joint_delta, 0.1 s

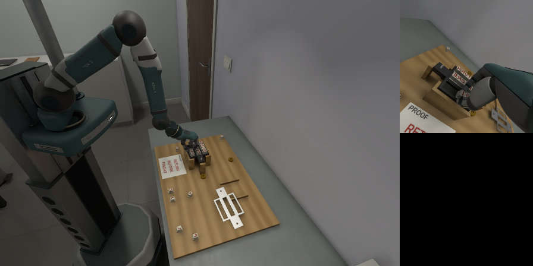R joints -27 49 128 -39 -1, 469 225 114, 7 3 -100, 89 46 8, 9, tips 14 28 125, 15 62 126, 6 43 72. Torso joints 790. Base. Camera 667 -475 773, -17 77 -61, 98 22 1

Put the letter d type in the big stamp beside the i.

R501496502501499499t501502500i500503500m500500502 B500500500
